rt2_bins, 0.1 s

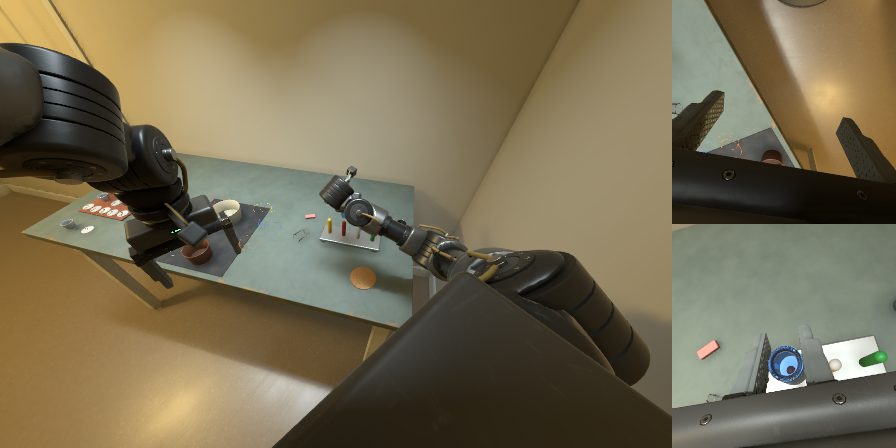R 594 -470 171, 43 -56 -71, -79 -61 1, 28. L 458 -6 344, 0 0 -100, 0 100 0, 110. Camera 115 -50 684, 57 -44 -70, -61 -79 0

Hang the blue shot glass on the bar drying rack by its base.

0 138 136 125 128 128 128 208 128 128 128 128 128 128 0
